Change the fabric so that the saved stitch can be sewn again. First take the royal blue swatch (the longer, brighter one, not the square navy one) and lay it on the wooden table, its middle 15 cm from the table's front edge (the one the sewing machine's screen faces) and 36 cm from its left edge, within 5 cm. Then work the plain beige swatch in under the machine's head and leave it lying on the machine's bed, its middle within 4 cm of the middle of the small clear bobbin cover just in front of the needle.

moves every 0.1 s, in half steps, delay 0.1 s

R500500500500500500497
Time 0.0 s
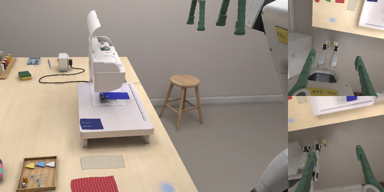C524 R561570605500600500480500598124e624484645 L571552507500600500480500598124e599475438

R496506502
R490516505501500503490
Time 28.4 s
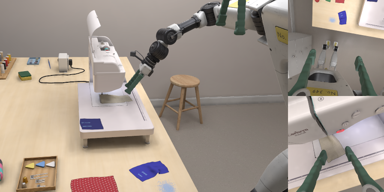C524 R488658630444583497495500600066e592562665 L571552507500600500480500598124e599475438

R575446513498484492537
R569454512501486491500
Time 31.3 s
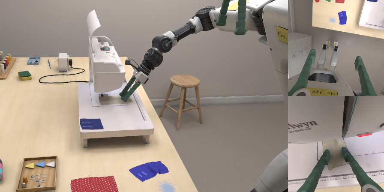C524 R481669622444582487478500597037e585569661 L571552507500600500480500598124e599475438

R508504458501494498500
R509504468501494498500
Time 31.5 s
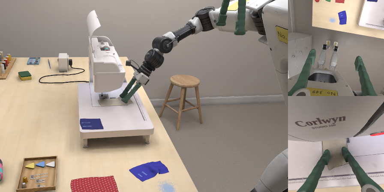C524 R482669617444582486476500597037e584569660 L571552507500600500480500598124e599475438

R506504480
R504504491498498499500
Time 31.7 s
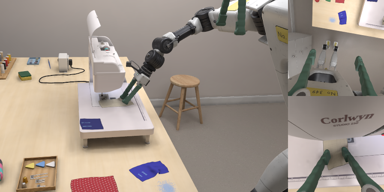C524 R483669614444582485474499597037e584570660 L571552507500600500480500598124e599475438

hold
R501504498
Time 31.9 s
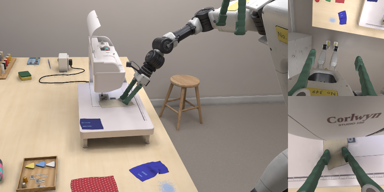C524 R483669614445582485473500596037e583570660 L571552507500600500480500598124e599475438

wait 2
R501504503500500500500
R502504508500502500500
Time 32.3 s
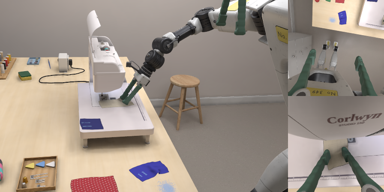C524 R483669614445582485473500596037e583570660 L571552507500600500480500598124e599475438

R501504517500506500500
R499504523500508500500
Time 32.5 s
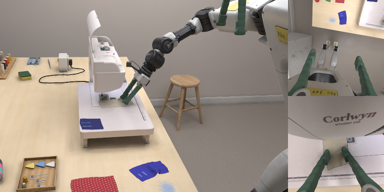C524 R483669615444582485475500597037e584570660 L571552507500600500480500598124e599475438

R498504525501508498500
R497504527501506498500
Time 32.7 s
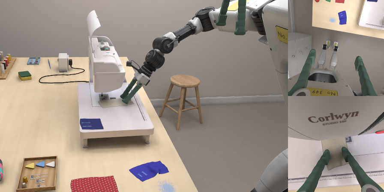C524 R483669617444582487478500597037e584569660 L571552507500600500480500598124e599475438

R497504527500508500500
R497504527500508500500
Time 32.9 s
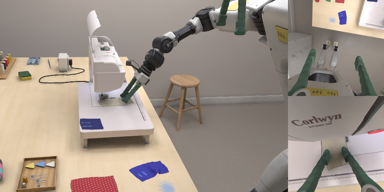C524 R482669620444582488480500598037e584569660 L571552507500600500480500598124e599475438

R500504526500508500500
R500504526500508500500
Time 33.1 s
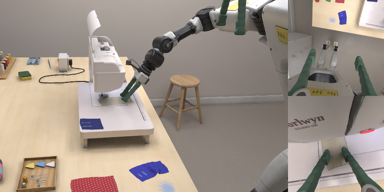C524 R482669622443582490483500598037e585569661 L571552507500600500480500598124e599475438

R499504521501506498500
R499504516501504498500
